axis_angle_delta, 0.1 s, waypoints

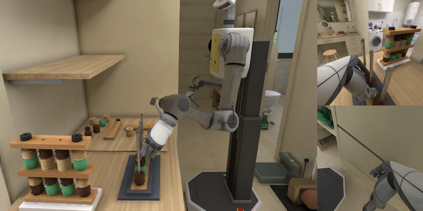R 223 -246 842, -38 0 -93, 93 2 -38, 104, tips 9 -10 133, 25 112 135, 7 113 135, -11 113 131. L 526 680 987, 53 -11 -84, -15 -99 3, 18, tips 15 -28 134, 16 -76 135, 7 -48 68, -11 -47 60. Base. Camera 446 1360 1400, 2 -95 -31, -100 -2 -1

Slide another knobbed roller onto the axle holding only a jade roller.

right position: 0.0 -0.1 0.0; rotation: -0.07 -0.96 -0.26 0.5; index: 0.0 0.0 0.0; middle: 0.0 0.0 0.0; ring: 0.0 0.0 0.0
left position: -0.1 0.1 -0.1; rotation: 0.53 -0.57 0.63 0.2; gripper: 2.0; thumb: 0.0 0.1 0.0; index: 0.0 0.0 0.0; middle: 0.0 0.1 0.1; ring: 0.0 0.1 0.0
base: 0.0 -0.1 0.0
